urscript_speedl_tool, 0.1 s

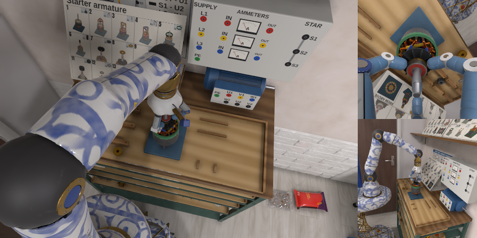R -16 623 346, 0 100 1, -100 0 -9, 36, tips 0 -27 132, 23 12 133, -22 12 132. Base. Camera 797, 4 87 48, 100 -4 0

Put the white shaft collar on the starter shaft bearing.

speedl(in_tool([0.001, -0.004, -0.009, 0.00, 0.00, 0.00]), a=5)
rq_move(187)
set_thumb([0.000, -0.015, 0.002])
set_index([0.011, 0.006, 0.001])
set_middle([-0.014, 0.009, 0.004])
set_base([0.000, 0.000, 0.00])
